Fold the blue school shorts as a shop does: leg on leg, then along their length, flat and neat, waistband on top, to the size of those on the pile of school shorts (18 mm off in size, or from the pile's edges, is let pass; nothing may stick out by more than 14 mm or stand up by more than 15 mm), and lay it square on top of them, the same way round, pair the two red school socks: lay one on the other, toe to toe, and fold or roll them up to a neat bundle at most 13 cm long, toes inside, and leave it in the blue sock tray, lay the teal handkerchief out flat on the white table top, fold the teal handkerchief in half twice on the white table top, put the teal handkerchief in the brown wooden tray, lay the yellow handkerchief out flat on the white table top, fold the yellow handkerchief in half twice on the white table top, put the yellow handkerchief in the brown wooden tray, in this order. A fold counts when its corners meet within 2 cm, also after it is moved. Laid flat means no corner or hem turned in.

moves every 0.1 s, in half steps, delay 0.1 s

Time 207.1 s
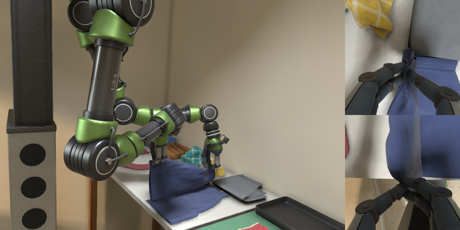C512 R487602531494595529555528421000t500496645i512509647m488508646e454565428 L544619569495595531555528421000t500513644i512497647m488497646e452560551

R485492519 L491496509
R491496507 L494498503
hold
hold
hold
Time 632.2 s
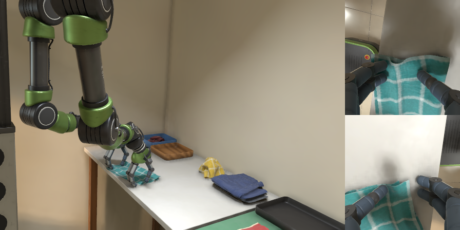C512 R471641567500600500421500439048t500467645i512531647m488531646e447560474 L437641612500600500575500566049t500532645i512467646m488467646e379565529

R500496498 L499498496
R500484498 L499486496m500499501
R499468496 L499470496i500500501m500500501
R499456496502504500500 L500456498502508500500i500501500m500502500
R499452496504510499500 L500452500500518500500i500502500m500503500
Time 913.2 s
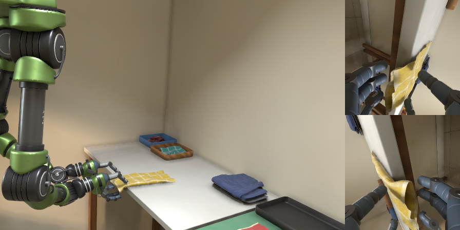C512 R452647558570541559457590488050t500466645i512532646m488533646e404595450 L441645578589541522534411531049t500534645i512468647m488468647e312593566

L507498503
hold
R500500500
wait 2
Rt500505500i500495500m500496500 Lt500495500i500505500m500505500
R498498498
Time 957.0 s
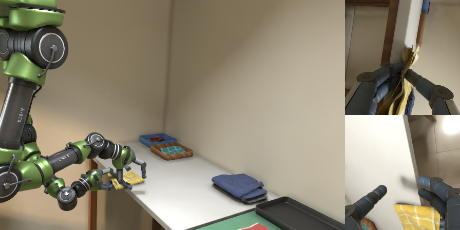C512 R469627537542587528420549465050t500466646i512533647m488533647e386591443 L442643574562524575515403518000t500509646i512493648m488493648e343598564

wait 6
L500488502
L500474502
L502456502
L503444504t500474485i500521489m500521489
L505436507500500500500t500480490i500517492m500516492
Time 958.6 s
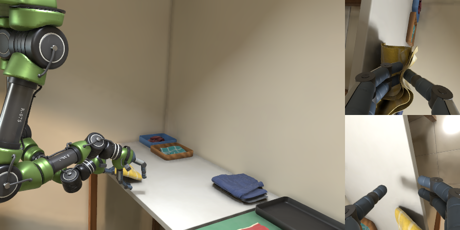C512 R469627537542587528420549465050t500466646i512533647m488533647e386591443 L446625577562526574516403520000t500508646i512492648m488493647e336598567

L522448537498500502500
L522452541
L525458547498500502500
L526464549
L526470553
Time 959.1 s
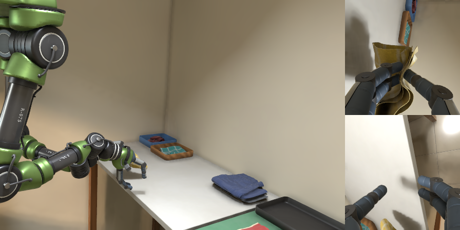C512 R469627537542587528420549465050t500466646i512533647m488533647e386591443 L451615586561528574519404521000t500508646i512492648m488493648e334597567

L526474555500502502500
L527478557
L527480559498500500500
L527484559498500500500
L527486559
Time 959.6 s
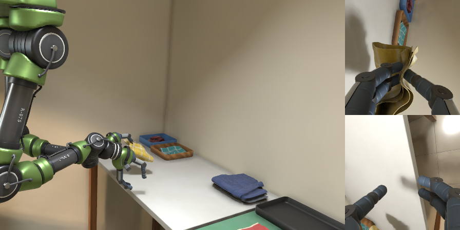C512 R469627537542587528420549465050t500466646i512533647m488533647e386591443 L457610598561529574520404522000t500508646i512492648m488493648e335598565

L527488559
L527486559
L527488559
L525488559500500502500
L525488561
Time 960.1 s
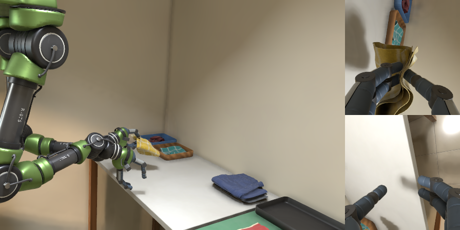C512 R469627537542587528420549465050t500466646i512533647m488533647e386591443 L463607611561530573520405522000t500508646i512492648m488493648e340598564

L525490561
L527492561498500500500
L527492559
L527492559
L527494559
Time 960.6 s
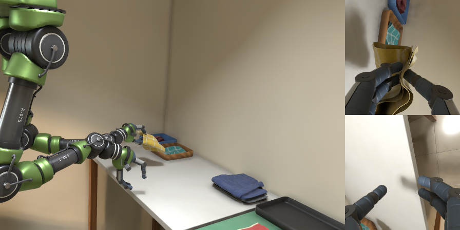C512 R470627537542587528420549465050t500466646i512533647m488533647e386591443 L470606624561531573521405523000t500508646i512492648m488493648e347598564

L527496561500500502500
L527496561
L527496561
L525498559
L525498561498500500500
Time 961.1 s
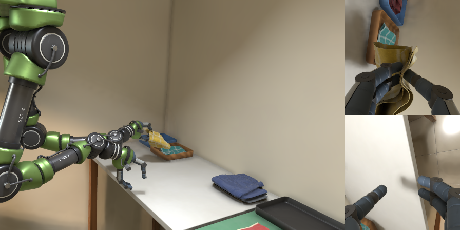C512 R470627537542587528420549465050t500466646i512533647m488533647e386591443 L476605637560531573522405523000t500508646i512492648m488493648e355597567

L525498561
L527500561498500502500
L527500561
L527500559
L527498559
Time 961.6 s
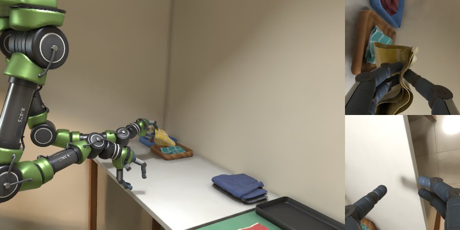C512 R470627537542587528420549465050t500466646i512533647m488533647e386591443 L482605650560533573523406523000t500508646i512492648m488493648e364595572

L525498561
L527498561498500502500
L527500561
L529502558
L529502558
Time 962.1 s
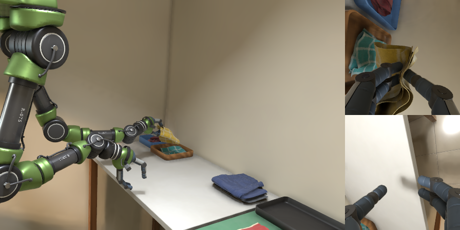C512 R469627537542587528420549465050t500466646i512533647m488533647e386591443 L489606663560534573524406524000t500508646i512492648m488493648e374591579

L533502556498500502500
L534502553
L538506551498500502500
L540510551498500502500
L540514549497500505500
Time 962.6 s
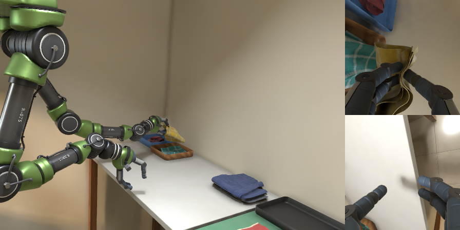C512 R469627537542587528420549465050t500466646i512533647m488533647e386591443 L497607675559535573525406525000t500508646i512492648m488493648e385585587

L532516540
L524516525t500484492i500514494m500513494
L512510512498500502500t500485493i500513494
hold
hold
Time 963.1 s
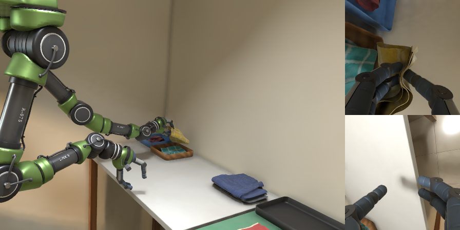C512 R470627537542587528420549465050t500466646i512533647m488533647e386591443 L503611682559537572527407526000t500508646i512492648m488493648e396575595

hold
hold
hold
L498496498
hold
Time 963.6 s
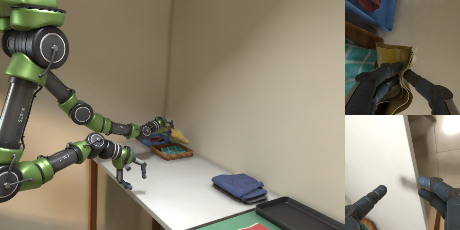C512 R469627537542587528420549465050t500466646i512533647m488533647e386591443 L503611682558538572527408526000t500508646i512492648m488493648e396575596

hold
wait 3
L498496498
R498498500 Le498508498
Re502516502 Le495520497
Re503526504 Le491534495
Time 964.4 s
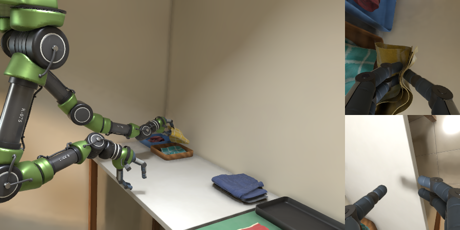C512 R469627537542587528420549465050t500466646i512533647m488533647e386591443 L503610682558538572527408526000t500508646i512492648m488493648e396575595

Re503536504 L498496498e489544494
Re503542506 Le489552492
Re503548506 Le489554494
Re505548507 Le491552495
Re505544507 L498498498e493546495
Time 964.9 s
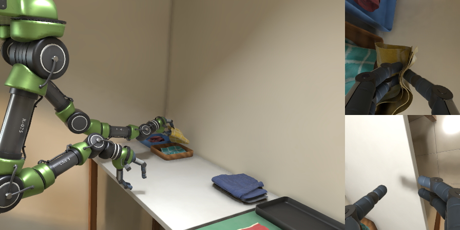C512 R469627537542587528420549465050t500466646i512533647m488533647e387599443 L503610682558538572527408527000t500508646i512492648m488493648e393585594

Re505536507 Le495536497
R498500498 L498500498
hold
L498498498
hold
hold
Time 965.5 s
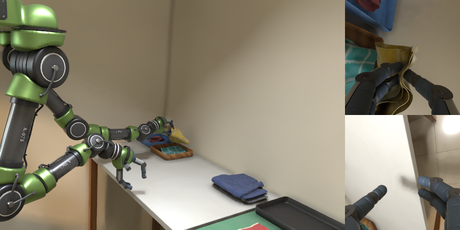C512 R469627537542587528420549465050t500466646i512533647m488533647e387605444 L502610682558538572527408526000t500508646i512492648m488493648e392592593

L502500502
L505502503
L509504507
L511506506
L513508508
L513512508
